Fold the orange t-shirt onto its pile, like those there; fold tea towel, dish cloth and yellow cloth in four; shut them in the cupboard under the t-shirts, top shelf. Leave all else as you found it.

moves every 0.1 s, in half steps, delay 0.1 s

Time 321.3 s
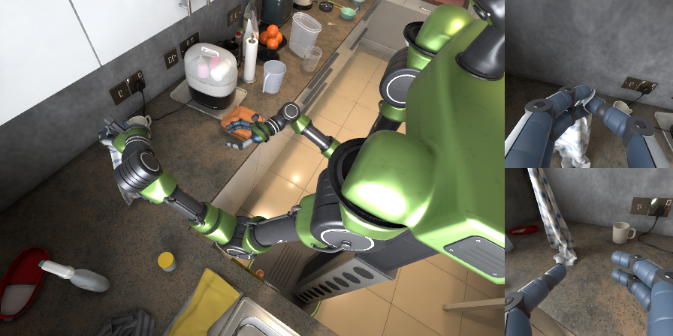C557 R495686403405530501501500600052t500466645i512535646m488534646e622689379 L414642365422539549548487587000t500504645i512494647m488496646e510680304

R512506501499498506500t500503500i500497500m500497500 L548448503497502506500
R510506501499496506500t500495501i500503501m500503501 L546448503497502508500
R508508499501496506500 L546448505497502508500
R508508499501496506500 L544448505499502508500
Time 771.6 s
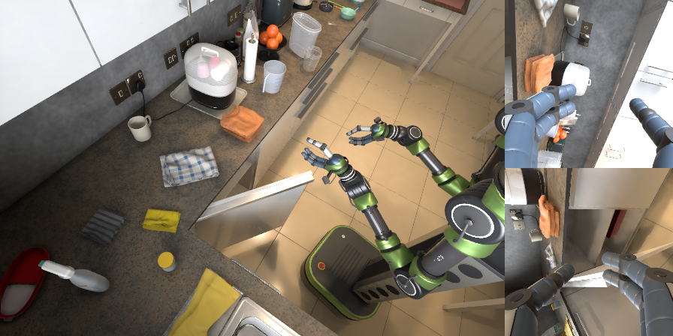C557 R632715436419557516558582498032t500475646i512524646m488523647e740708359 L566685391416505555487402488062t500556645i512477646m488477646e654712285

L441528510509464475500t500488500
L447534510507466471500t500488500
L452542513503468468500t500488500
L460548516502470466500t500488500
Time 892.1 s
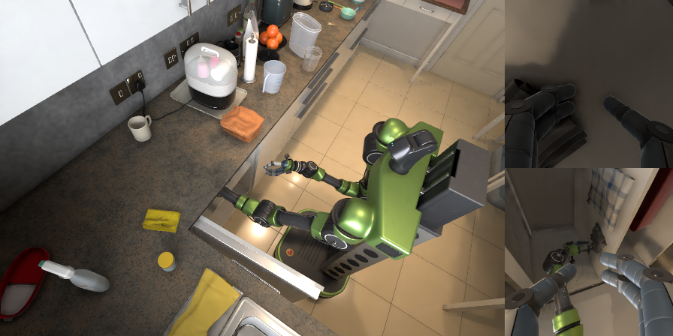C557 R546795437407537500537593500028t500477645i512521647m488522646e686803410 L438837411479598498403480516032t500526645i512476646m488476647e540775363

hold
hold
L500498500
hold
hold
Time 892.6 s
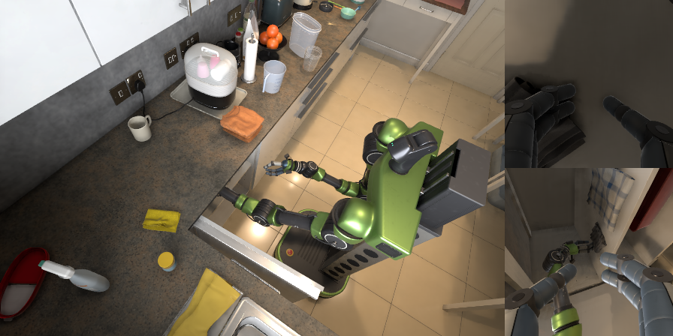C557 R546795437407537500537593500028t500477645i512521647m488522646e686803410 L438837411479598499403479516032t500526645i512476646m488476647e539774364

R492506497500498498500t500504500i500495500m500495500
R480514496500496496500
R465526492501492492500t500504500i500495500
R453536489503490488500t500504500i500495500m500495500
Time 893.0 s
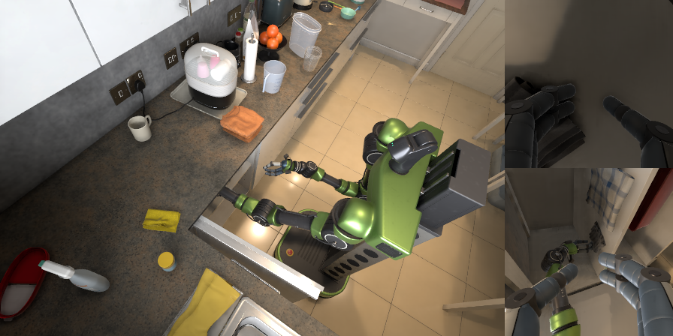C557 R545796437408538499538592500022t500480645i512518647m488519646e684803411 L437837411479598499403479516032t500526645i512476646m488476647e539774364

R445540488504488486500t500504500i500495500m500495500
R443542488502488484500t500504500i500495500m500495500
R441542487502488482500t500504500i500495500m500495500
R441542487502490482500t500504500i500495500m500495500
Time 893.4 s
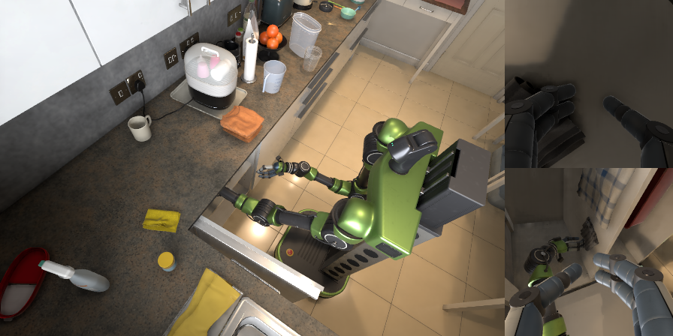C557 R535803435411545494545589504012t500484645i512513647m488513647e675806414 L437837411479598499403479516032t500526645i512476646m488476647e539774364

R441540487504490482500t500504500i500495500m500495500
R441538485502492482500t500504500i500495500m500495500
R441538485502492482500t500504500i500495500m500495500
R439536485502492482500t500504500
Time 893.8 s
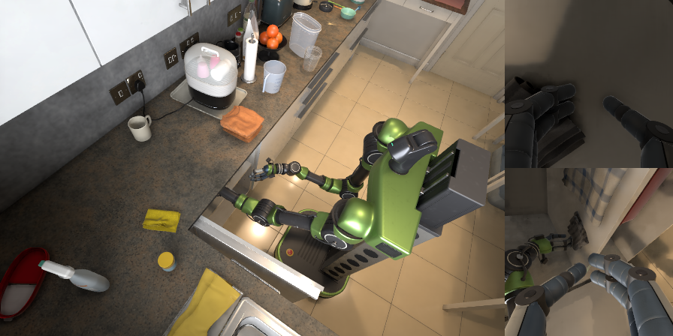C557 R525811432417555489554583509002t500489645i512507647m488508647e663807418 L437837411479598499403479516032t500526645i512476646m488476647e539774364

R439536485502492482500t500505500
R437534487502492482500t500506498i500494498m500495498
R435532487502492484500t500515492i500487494m500487494
R435528485502492484500t500521488i500483491m500482491
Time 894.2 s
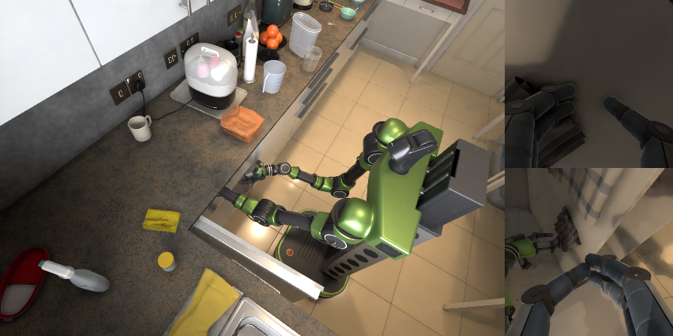C557 R514818430424564486563577513000t500494645i512504647m488504647e651807421 L437837411479598499403479516032t500526645i512476646m488476647e539774364

R433524485502492486500t500517490i500486492m500486493
R433522485501490488500t500510495i500492496m500492496
R431520486501490488500t500502499i500498499m500498499
R431518486503488488500t500497501i500502501m500501501
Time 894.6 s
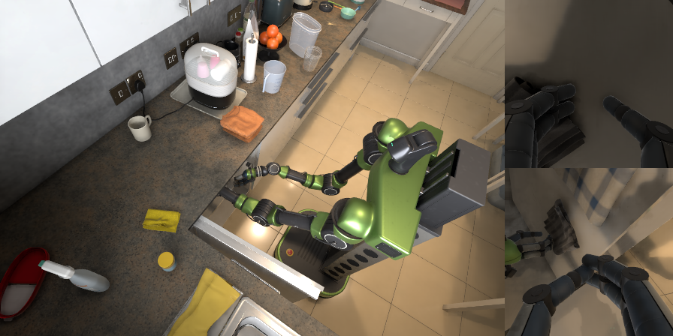C557 R502823427431570483568571517000t500497643i512501646m488501645e637805423 L437837411479598499403479516032t500526645i512476646m488476647e539774364

R429516486503488488500i500501500m500501500
R429514484505488490500t500499500
R429514484505488490500
R431514484505488489500
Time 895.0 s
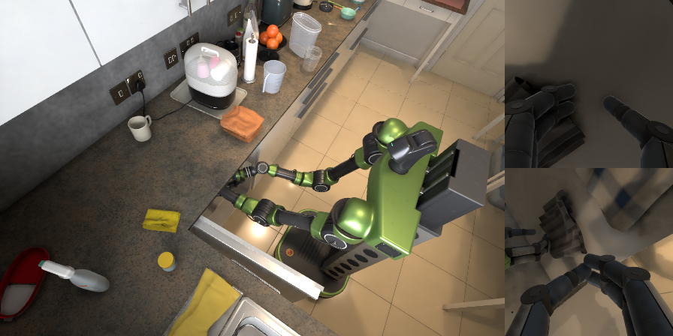C557 R489827424438576479572566523000t500494644i512503646m488503646e622799425 L437837411479598499403479516032t500526645i512476646m488476647e539774364

R431514484506488487500
R431514484506488485500
R432520480506488485500
R438524479506490485500
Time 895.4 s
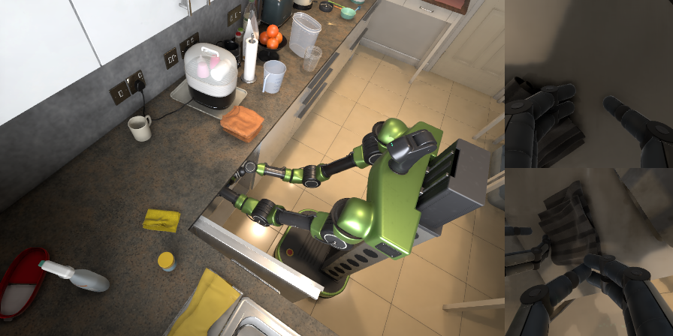C557 R476830421446581477575559531000t500494644i512503646m488503646e605790427 L437837411479598499403479516032t500526645i512476646m488476647e539774364

R456522481
R475516487502502496500t500501500m500499500
R491508493t500505498i500494498m500495498
Rt500515492i500486494m500487494
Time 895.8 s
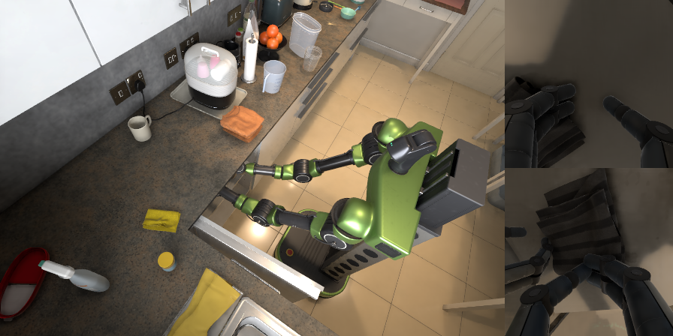C557 R467835418452585477577553535000t500494644i512503646m488503646e592779427 L437837411479598499403479516032t500526645i512476646m488476647e539775364

Rt500524485i500479488m500480489 Lm500499500
Rt500524485i500480488m500480489
Rt500522486
hold
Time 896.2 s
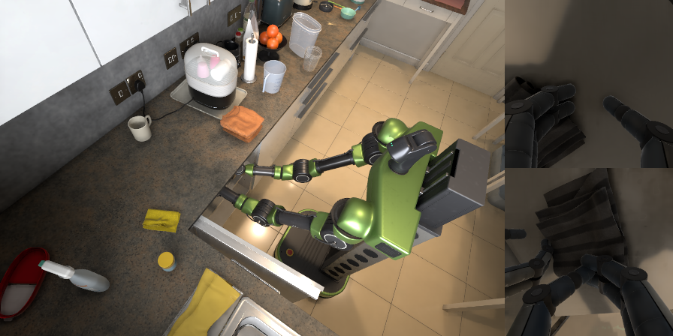C557 R466835418452585478578553535000t500499642i512499645m488499645e591778427 L437837411479598499403479516032t500526645i512476646m488476646e539775364

hold
R504496500
hold
hold
R504498500t500520487
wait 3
R502500500
R502502500 Lm500499501
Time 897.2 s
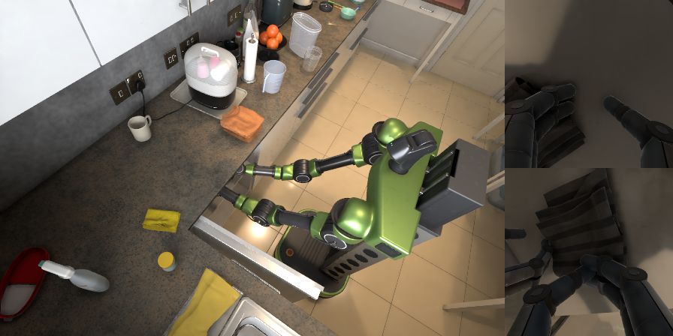C557 R467835418452585478578553535000t500499642i512499645m488499645e592779427 L437837411479598499403479516032t500526645i512476646m488476646e539775364

R502504500
R504504500
R504504500
R502504500
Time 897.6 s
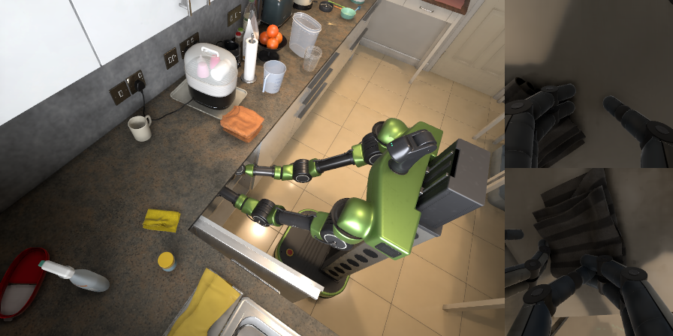C557 R467836418452585478578553535000t500499642i512499645m488499645e591778427 L437837411479598499403479516032t500526645i512476646m488476647e539775364

R502504500
R502504500
R504504500
R502504500
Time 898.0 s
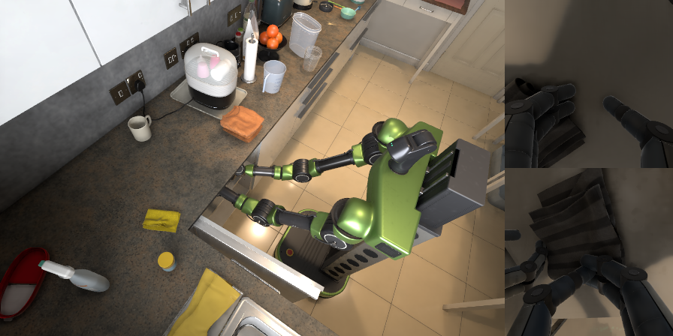C557 R467837418452585478578553535000t500499642i512499645m488499645e591778427 L437837411479598499403479516032t500526645i512476646m488476647e539775364

R502504500
R502504500m500483490
R504504500
R504504500 Lm500499500
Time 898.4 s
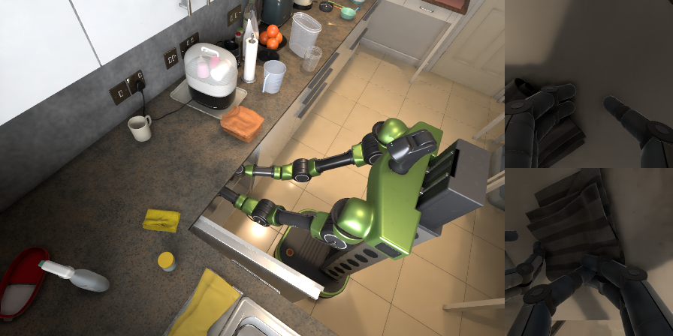C557 R467838418452585478578553534000t500499642i512499645m488499644e590778427 L437837411479598499403479516032t500526645i512476646m488476647e539775364

R504506500
R502498500
Lm500498500
hold
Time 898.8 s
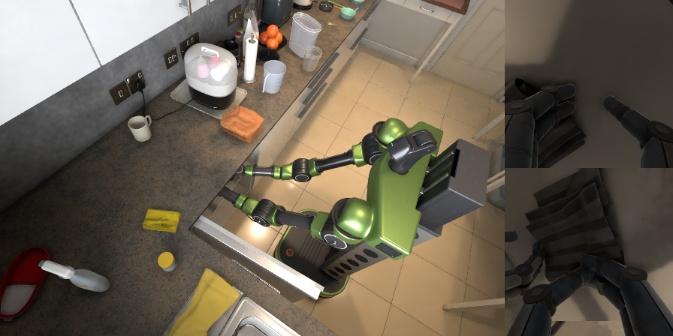C557 R467839418452585478578553535000t500499642i512499644m488498644e590777427 L437837411479598499403479516032t500526645i512476646m488476647e539774364

hold
hold
hold
Lm500499500
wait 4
R502500498500498502500
R504500498500496502500 L502500500
R506500499500494500500
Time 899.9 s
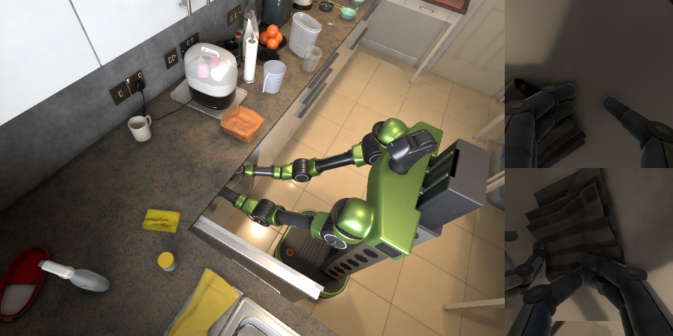C557 R467839418452585478577553535000t500499642i512499644m488498644e590777427 L437837411479598499403479516032t500526645i512476646m488476646e539775364

R510500499500492500500 Lm500500501
R510500499500488500500
R512502497500486500500 L502498498
R514502498500484500500
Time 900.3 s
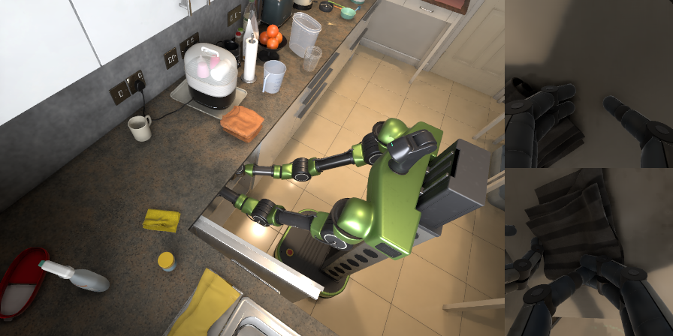C557 R468839418453585475575553539000t500499642i512499644m488498644e590777428 L437837411479598499403479516032t500526645i512476646m488476647e539774364

R515504496500482500500
R517504496500480500500
R517504496500480500500
R516504498500480498500i500483490
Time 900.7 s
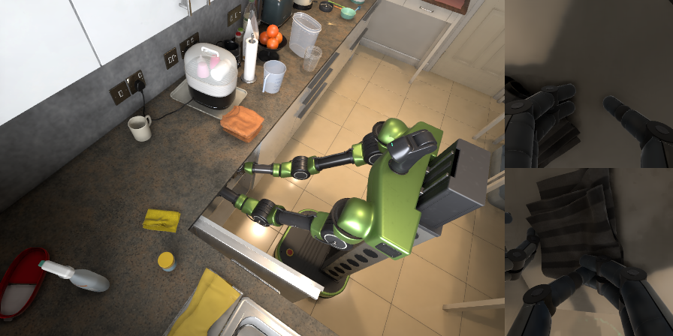C557 R469839417455585471570553547000t500499642i512498644m488497644e589775429 L437837411479598499403479516032t500526645i512476646m488476647e539774364

R516506498500480498500
R517506496500482498500
R519506496500484500500 Lm500499500
R519506496500484500500 L502498500
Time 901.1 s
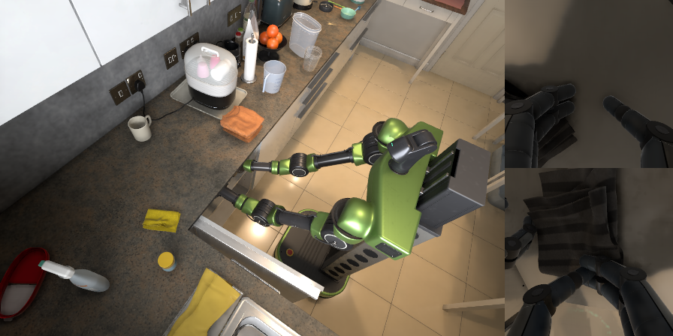C557 R471839417459585466565553555000t500499642i512498644m488497644e586772431 L437837411479598499403479516032t500526645i512476646m488476647e539774364

R516506498500486498500
R514506498500490498500
R512506497498492498500 Lm500502500
hold
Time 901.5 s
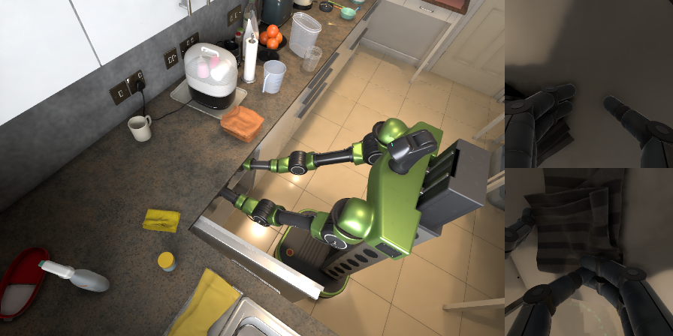C557 R473839417461585464560553559000t500499642i512498644m488497644e584769433 L438837411479598499403480516033t500526645i512476646m488474647e539775364

hold
Lm500503499
Lm500504499
hold
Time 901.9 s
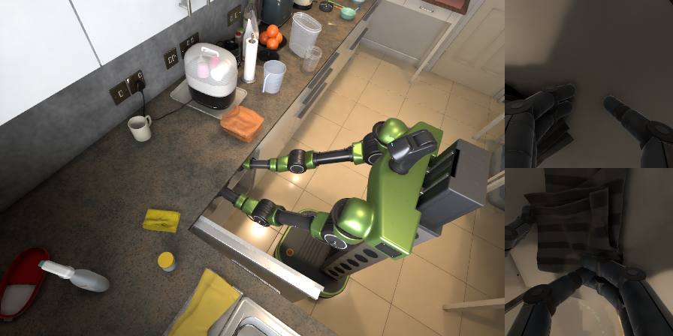C557 R473839417462584462559554560000t500499642i512498644m488497644e583767434 L438837411479598499403480516033t500526645i512476646m488475647e539775364

Lm500501500
Lm500499500
L500494498
L500490498
L499484494
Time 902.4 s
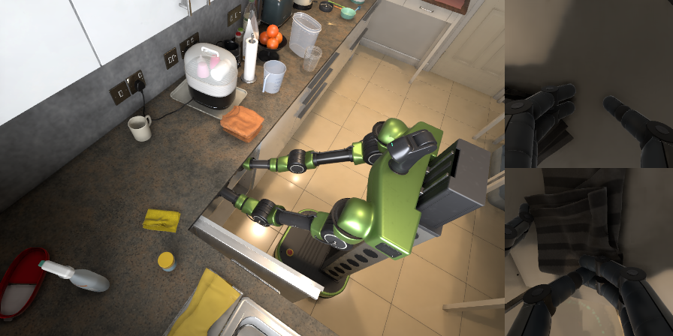C557 R473839417462584462559554560000t500499642i512498644m488497644e583767434 L437837411479598499403479516032t500526645i512476646m488476646e539775364

L499478490
L500478484
L502482480
L503488474
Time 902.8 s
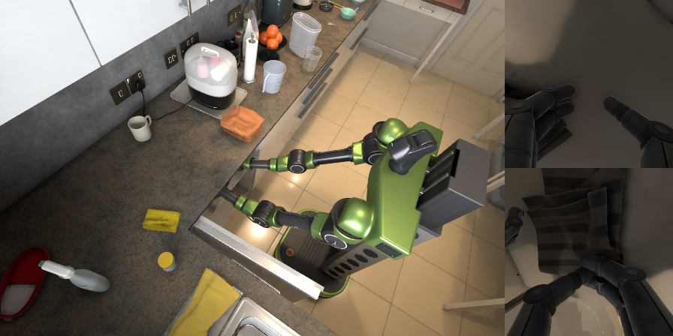C557 R473839417462584462559554560000t500499642i512498644m488497644e583767434 L437833409479598499404479516032t500526645i512476646m488476646e540776363

L503492470
L506494466
L505494468
L505494468
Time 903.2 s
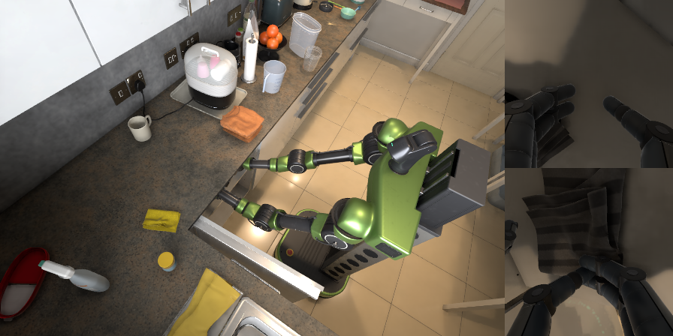C557 R473839417462584462559554560000t500499642i512498644m488497644e583767434 L437832404479598499404479516032t500526645i512476646m488476646e541779359

L503494468
L503494472
L504498478
L503498488
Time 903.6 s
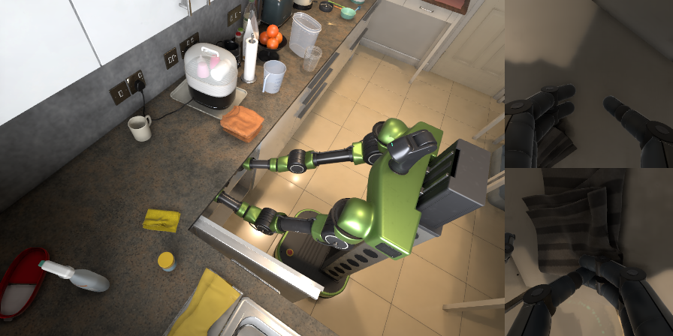C557 R473839417462584462559554560000t500499642i512498644m488497644e583767434 L438831399479598499404479516032t500526645i512476646m488476646e543782356

L503498494
hold
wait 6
L503500506
L505500511
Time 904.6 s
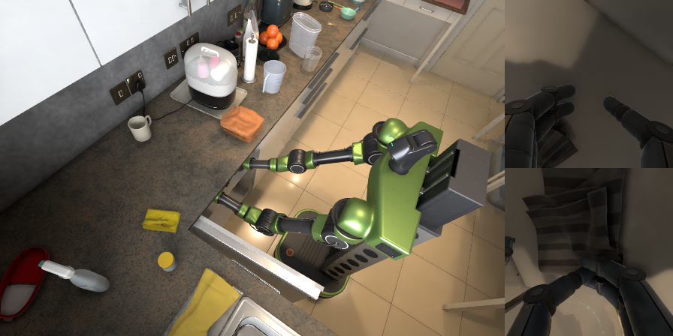C557 R473839417462584462559554560000t500499642i512498644m488497644e583767434 L438831398479598499403479516032t500526645i512476646m488476646e544783355

L506500519
L507498525
L509500531
L509500531
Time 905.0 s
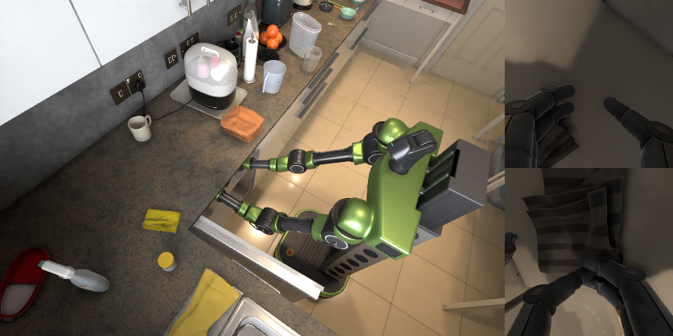C557 R473839417462584462559554560000t500499642i512498644m488497644e583767434 L439832401479598499403479516032t500526645i512476646m488476646e544782357

L509502529
L509502529
L509510525
L510514521
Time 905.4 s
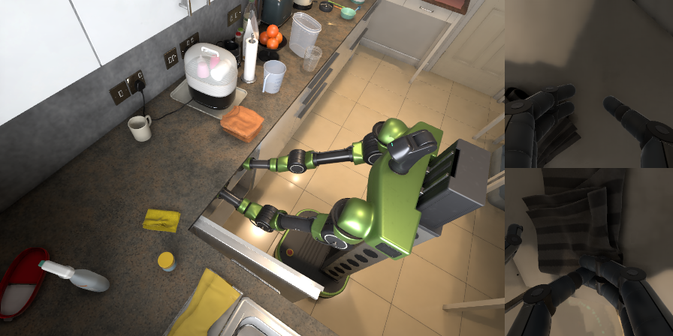C557 R473839417462584462559554560000t500499642i512498644m488497644e583767434 L441832407479598499403479516032t500526645i512476646m488476646e544781359

L509516513
L507512509
hold
L504502502
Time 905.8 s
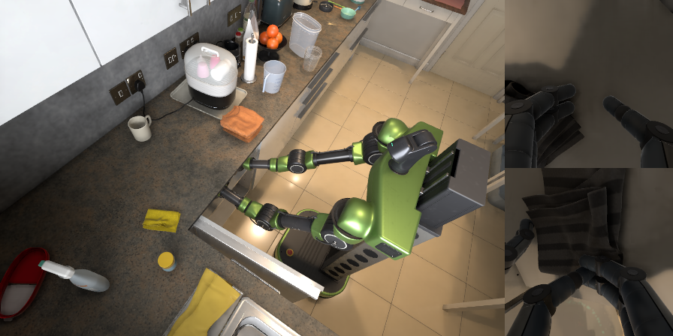C557 R473839417462584462559554560000t500499642i512498644m488497644e583767434 L442835409479598499403479516032t500526645i512476646m488476646e544780361

hold
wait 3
L500500500
L500502500
L500504500
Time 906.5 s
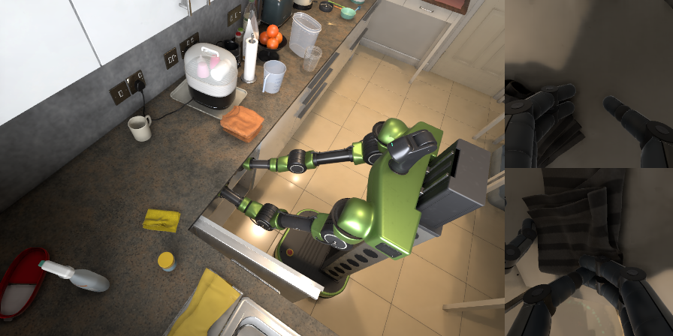C557 R473839417462584462559554560000t500499642i512498644m488497644e583767434 L442835409479598499403479516032t500526645i512476646m488476646e544780361

L502504500
L502504500
L502504500
hold
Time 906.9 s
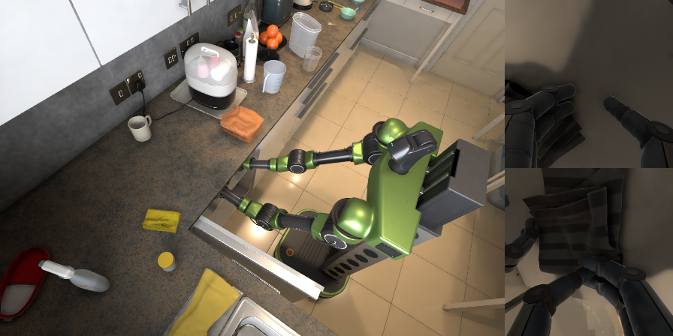C557 R473839417462584462559554560000t500499642i512498644m488497644e583767434 L442836409479598499403479516032t500526645i512476646m488476646e544780361

L500504500
L500504500
L502504498
L502506498
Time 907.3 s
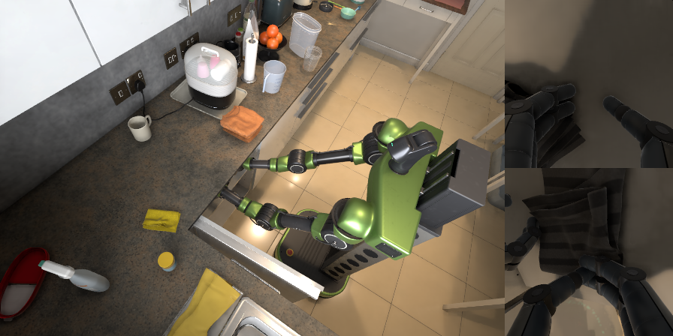C557 R473839417462584462559554560000t500499642i512498644m488497644e583767434 L442837409479598499404479516032t500526645i512476646m488477646e544780361

R504498500500500500500 L502498500m500499501
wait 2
R504498498
Lm500498501
hold
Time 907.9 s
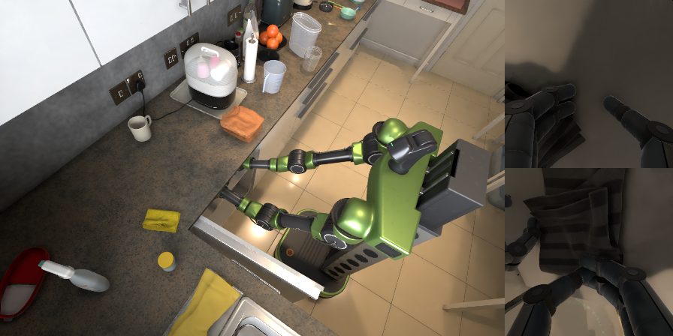C557 R473839417462584462559554560000t500499642i512498644m488497644e583767434 L442837409479598499403479516032t500526645i512476646m488477646e544780361

L502500498
Lm500498501
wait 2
Lm500497501
L500502500
L498502502
L496502504
L493502507m500497501
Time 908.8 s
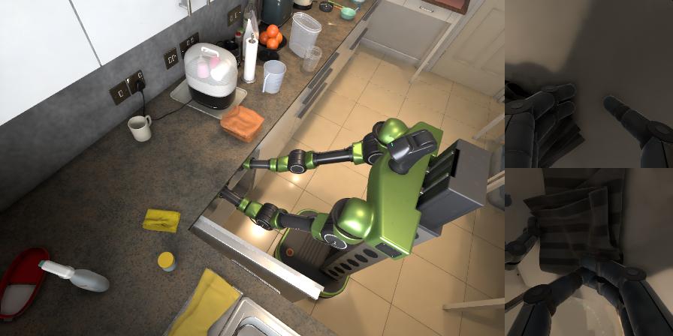C557 R473839417462584462559554560000t500499642i512498644m488497644e583767434 L441837409479598499403479516032t500526645i512476646m488476647e544780361

L491502509
L491500511
L489500511
L489502513
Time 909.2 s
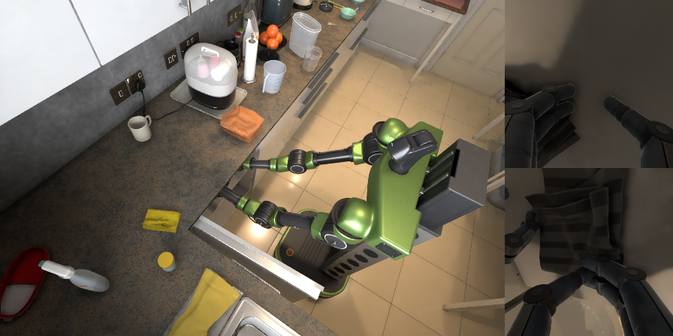C557 R473839417462584462559554560000t500499642i512498644m488497644e583767434 L440837411479598499403480516033t500526645i512476646m488475647e541777363

L489502513m500499501
L489502513
L489500511
L491500509m500501500
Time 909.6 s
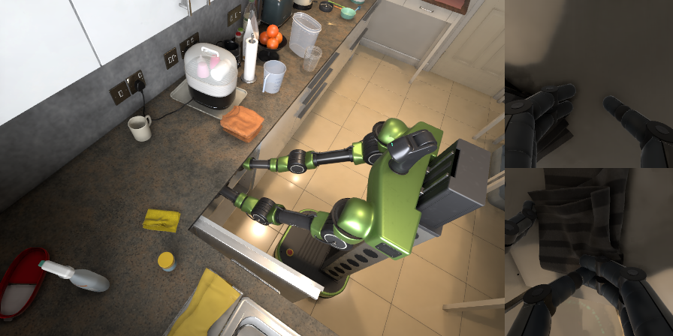C557 R473839417462584462559554560000t500499642i512498644m488497644e583767434 L437837413479598499403480516033t500526645i512476646m488474647e538773365

L493502505m500502500
L496502504m500503500
L498500502
Lm500504500
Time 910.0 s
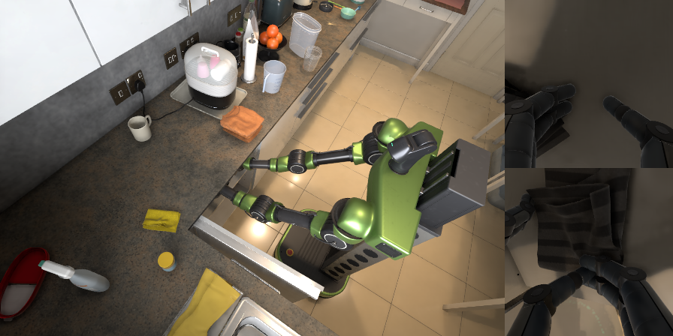C557 R473839417462584462559554560000t500499642i512498644m488497644e583767434 L436837415479598499403480516034t500526645i512476646m488473647e536770366

hold
Lm500505499
Lm500505499
Lm500505499
R504496500500498496500t500512492i500491494m500493495 L500496498500500500500
R506490501501496494500t500494500i500508500m500510501 L500490498500500498500m500499500
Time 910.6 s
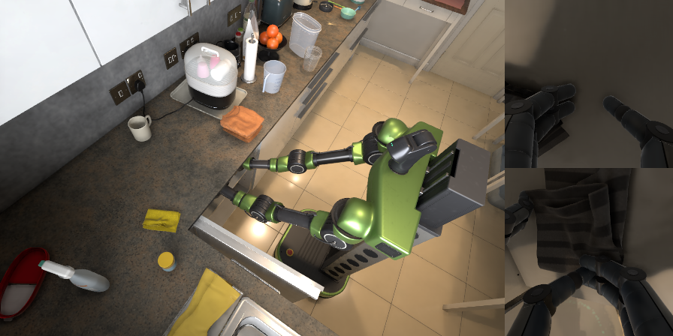C557 R473839417462584462559554560000t500499642i512498644m488497644e583767434 L436837415479598499403480516032t500526645i512476646m488477647e536770367

R506480503500498496500t500480503i500516501m500520502 L500482498
R508470505500502502500t500479504i500522502m500518502 L502474498500498500500
R515462508499508510500i500521503m500524503 L508472499501500506500
R529462509498512516500i500511501m500518501 L515476496503502510500
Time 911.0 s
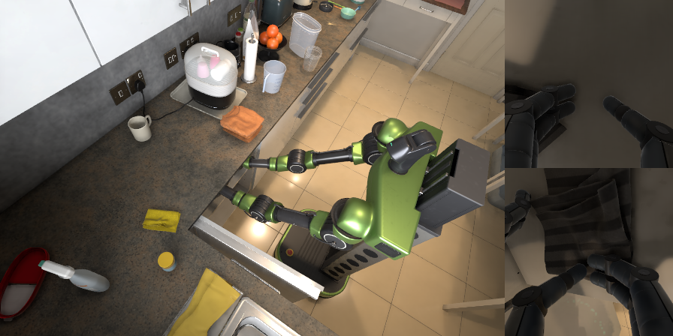C557 R473837417464585462560552561010t500484644i512511645m488511645e584768434 L435835414480598499403481516032t500526645i512476646m488477646e536770366

R545466511496518518500m500507501 L523484492504504515500
R557470512494524517500m500499500 L527486491504504515500
R565474515492526515500m500496500 L531490491505504513500
R567476515491526513500 L533490490505502513500
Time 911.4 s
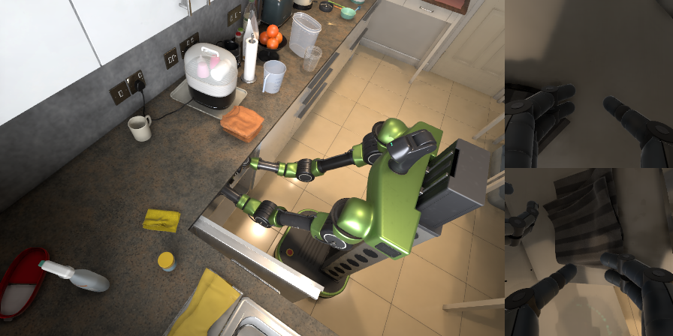C557 R479831419453581465561559554029t500477645i512522646m488525647e601786431 L438832414473596501405473517032t500526645i512476646m488476646e543779363

R567476515489524511500 L533492490505502511500
R567476515487524511500 L533492490503502510500
R567476515487524509500 L533490492503504508500
R567478515489522509500 L533490492503504508500
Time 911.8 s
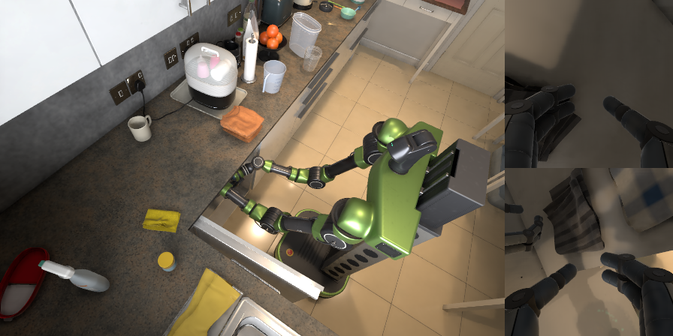C557 R491826422442575468564566540028t500477645i512522646m488522647e619798428 L444830412466594504408466517032t500526645i512476646m488476646e551787358

R565476515491520509500 L533490490503502508500
R565474515493520511500 L533490490503502508500
R565472515494520513500 L535488490503502508500
R565472513496518514500 L535488490505502507500
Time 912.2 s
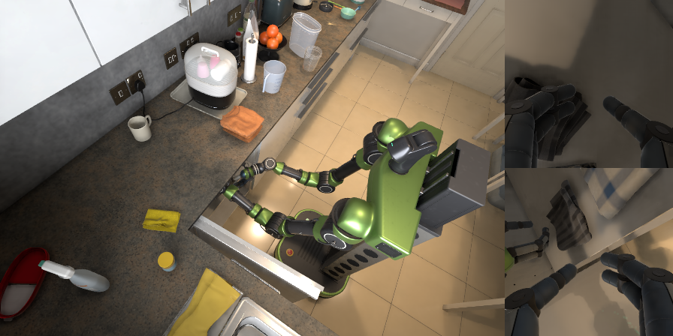C557 R502822425434570472564572528028t500477645i512522646m488522647e634804425 L449828410462592507410461518032t500526645i512476646m488476646e558792355

R563470513496516514500 L537486490505502509500
R561468513496514514500 L537484490505502509500
R561468515496514514500 L537482490503504510500
R561468515496514514500 L537482490503504510500
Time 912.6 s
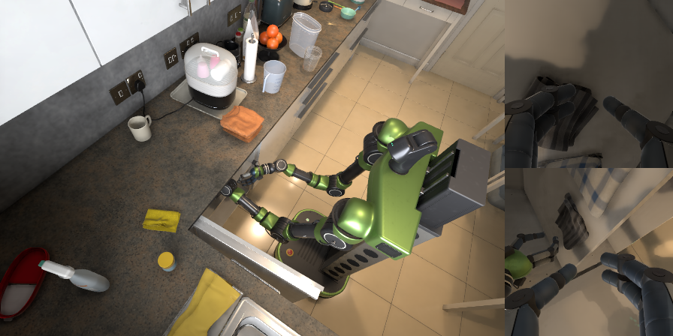C557 R513817428426563478560577519028t500477645i512522646m488522647e648807422 L456826409457590510412456518032t500526645i512476646m488476646e565797350

R559466515496514514500 L537482490503504510500
R559466515496514514500 L539480490503504510500
R559464515494514515500 L539478490503504510500
R559464515496514516500 L539478490503504512500
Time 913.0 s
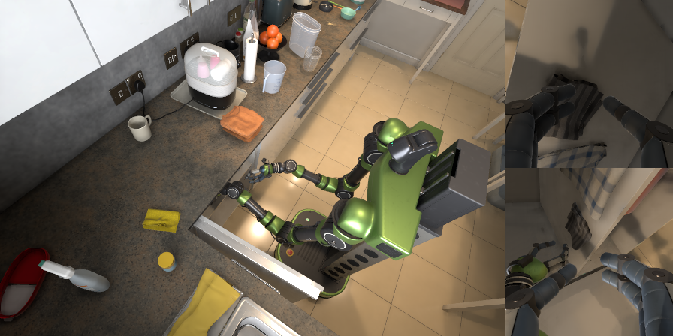C557 R523811431419557483555582512028t500477645i512522646m488522647e660807419 L462823407452587513416450520032t500526645i512476646m488476646e572801346

R557462514496514514500 L539478490503504512500
R557462514496514514500 L539478490501504512500
R557462514499514512500 L539476490501504512500
R555462512499514512500 L539476490501504510500
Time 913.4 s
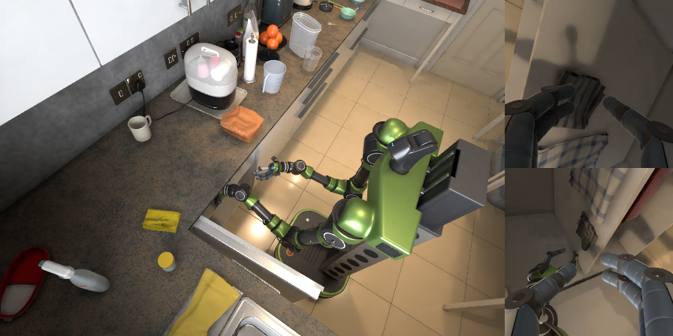C557 R534804434413549489549587506028t500477645i512522646m488522647e672806415 L469819405446583515420444521032t500526645i512476646m488476646e579804342

R545466509501512510500 L535480492503504508500
R535474508501510508500 L527484495501504506500
R520486504 L515492496502502504500
R510494501 L506496499
